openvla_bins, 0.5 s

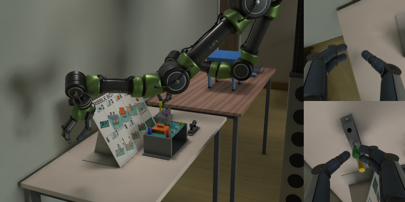R 60 -11 2201, 3 95 33, 76 19 -62, 18, tips 0 -17 146, 12 18 146, -12 18 146. L -292 138 1560, -36 86 35, 70 0 71, 30, tips 0 24 145, 12 -23 147, -12 -23 146. Base. Camera 1579, -2 -95 -32

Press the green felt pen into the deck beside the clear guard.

128 128 128 128 128 128 4 128 134 128 128 123 128 128 124 128 128 128 128 128 128 128 60 128 128 128 128 128 128 128 128 128 128 128 128
